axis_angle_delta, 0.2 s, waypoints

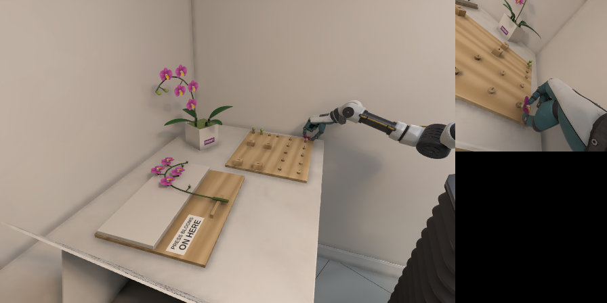R 598 -496 839, 28 -3 -96, 96 3 28, 13, tips 15 27 124, 16 66 125, 6 44 74, -10 40 66, -21 39 60. Base. Camera 402 676 1333, 42 -78 -46, -87 -49 2

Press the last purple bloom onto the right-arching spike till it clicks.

position: 0.0 0.0 0.0; gripper: 0.5; thumb: 0.0 0.5 0.0; index: 0.0 -0.3 0.0; middle: 0.0 0.0 0.0; ring: 0.0 0.0 0.0; little: 0.0 0.0 0.0
base: 0.0 0.0 0.0
